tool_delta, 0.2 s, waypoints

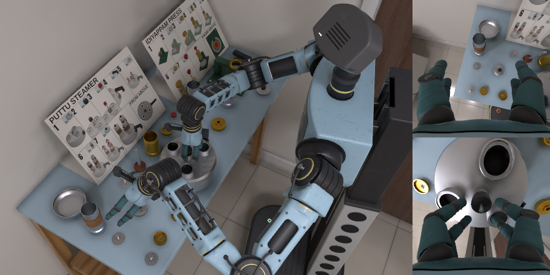R -45 1138 831, 0 100 0, 17 0 99, 47, tips 19 -32 131, 19 31 131, -19 27 131, -19 -27 131. L -224 1011 577, -55 82 17, 30 0 95, 112, tips 19 66 131, 19 -66 131, -19 -66 131, -19 66 131. Base. Camera 2022, 0 79 62, 100 0 0

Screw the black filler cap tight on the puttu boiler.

R503511500500500431493t500504500i500497500m500501500r500498499 L500500500500500500500t500500500i500500500m500500500r500500500 B500500500
